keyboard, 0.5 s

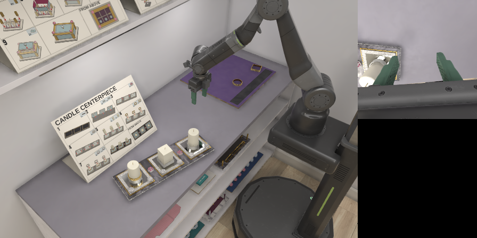R 89 937 1146, 0 100 0, 67 0 75, 66. Base. Camera 1107, 0 68 73, 100 1 0

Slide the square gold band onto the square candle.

> d76 f10 w95 q3
